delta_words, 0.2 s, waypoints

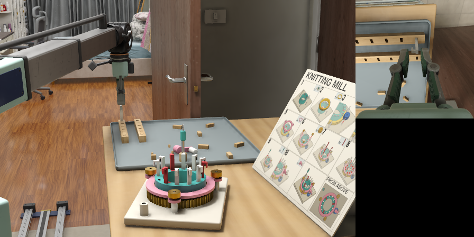R -200 374 1763, 0 100 1, -16 -1 99, 21. Base. Camera 479, 0 24 97, 100 1 0

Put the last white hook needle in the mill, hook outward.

R down 17 away 1 B500500500
